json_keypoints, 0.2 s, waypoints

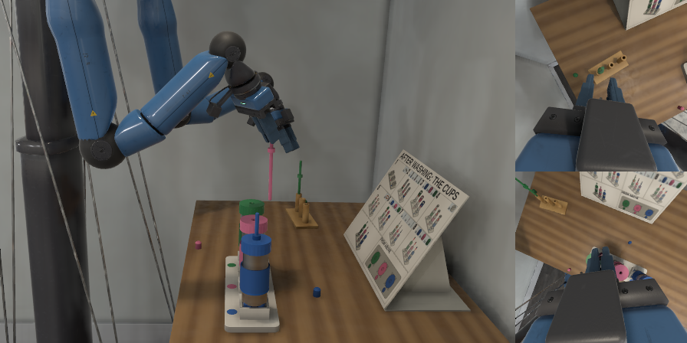R 443 -34 349, 38 38 -84, 72 -70 1, 7. L 441 440 218, 49 -19 -85, -37 -93 0, 28. Base. Camera 607 -1188 586, -16 95 -27, 98 17 3
{"right": {"points": [397.2, -78.8, 449.8, 433.5, -24.1, 348.4, 452.7, -42.9, 348.8]}, "left": {"points": [382.5, 463.3, 320.2, 432.4, 417.9, 218.1, 450.2, 462.1, 218.2]}, "base": [0.0, 0.0, 0.000]}

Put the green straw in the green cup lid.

{"right": {"points": [380.4, -156.0, 455.5, 419.7, -105.4, 353.6, 433.5, -119.8, 353.7]}, "left": {"points": [381.8, 462.8, 319.8, 431.6, 417.6, 217.6, 449.4, 461.8, 217.8]}, "base": [0.8, 0.2, 0.000]}
